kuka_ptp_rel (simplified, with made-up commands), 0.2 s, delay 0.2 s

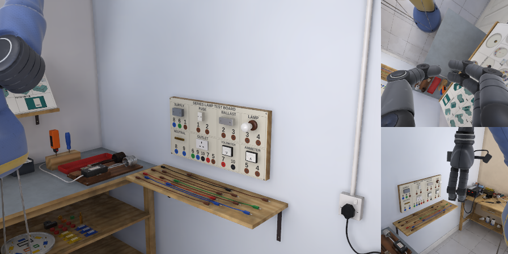R joints 143 -12 -91 95 -68 50 117, 415 371 1525, 0 0 -100, 0 100 0, 12, tips 0 -18 159, 15 17 160, -15 17 160. Torso joints 887. Base. Camera -832 -1059 1577, 92 31 -24, 32 -95 -1

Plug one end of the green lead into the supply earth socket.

PTP_REL {A1 -1.42, A2 2.44, A3 -0.33, A4 3.64, A5 -0.43, A6 -3.00, A7 2.27}
GRIP(12.1)
